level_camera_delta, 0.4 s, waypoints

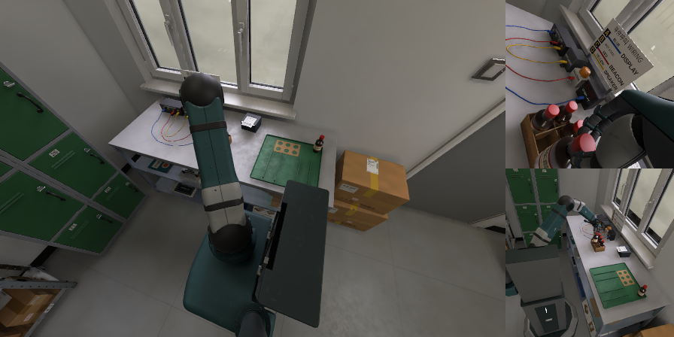R -228 637 758, 0 100 0, -24 0 97, 20, tips 15 28 124, 24 62 126, 7 64 125. Base. Head -72 54. Camera 1606, 0 81 58, 100 0 0

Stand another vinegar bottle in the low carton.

R463509505500495500485t503523493i497486495m500490496 B500500500
